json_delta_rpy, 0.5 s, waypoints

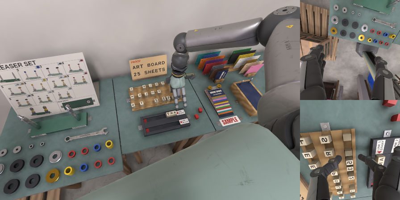R 494 -339 880, -8 1 -100, -98 16 8, 41, tips 0 -31 145, 23 103 129, 0 29 147, -23 102 129. L 347 444 1177, 0 0 -100, 0 -100 0, 126, tips 0 76 145, 23 -74 147, 0 -74 147, -23 -74 147. Base. Head -23 56. Camera 119 -27 1514, 51 -22 -83, -39 -92 0

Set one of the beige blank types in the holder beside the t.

{"right": {"position": {"x": 0.0, "y": 0.0, "z": -18.0}, "rotation": {"roll": -0.2, "pitch": 0.2, "yaw": 0.3}, "grip": 0.23, "thumb": {"thumb_x": 0.0, "thumb_y": 7.1, "thumb_z": 0.0}, "index": {"index_x": 0.0, "index_y": -0.9, "index_z": 0.7}, "middle": {"middle_x": 0.0, "middle_y": -6.4, "middle_z": 0.0}, "ring": {"ring_x": 0.0, "ring_y": 0.1, "ring_z": -0.1}}, "left": {"position": {"x": -0.7, "y": 0.5, "z": -0.3}, "rotation": {"roll": 0.0, "pitch": -0.1, "yaw": 0.0}}, "base": {"forward": 0.0, "left": 0.4, "turn_left": 0.0}, "head": {"pan": 0.2, "tilt": 0.0}}
